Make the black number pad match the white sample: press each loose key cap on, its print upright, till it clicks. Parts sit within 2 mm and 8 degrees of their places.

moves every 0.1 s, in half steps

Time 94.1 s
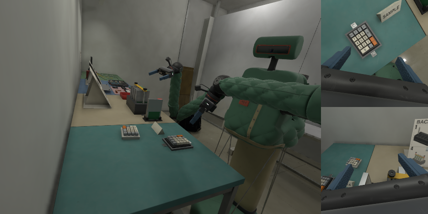C516 R495525513428535440434488574110e558619592 L556562432461590517540500592110e630507310

L526466495500520500500
L515480496
hold
hold
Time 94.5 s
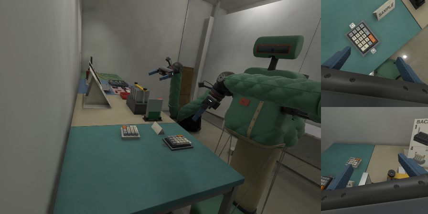C516 R495525513428535440434488574110e559619592 L558559431462591519545500589110e634505308

hold
hold
hold
hold
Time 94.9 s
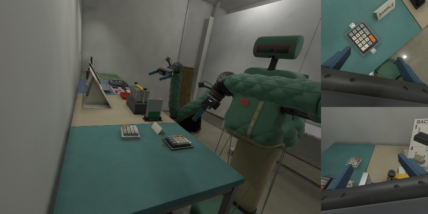C516 R495525513428535440434488574110e559619592 L558559431462591519545500589110e634505308

hold
hold
hold
hold
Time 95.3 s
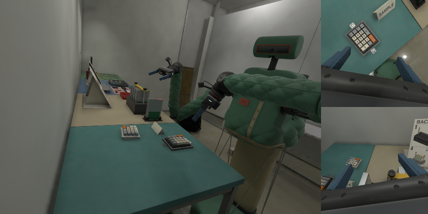C516 R495525513428535440434488574110e559619592 L558559431462591519545500589110e634505308

done
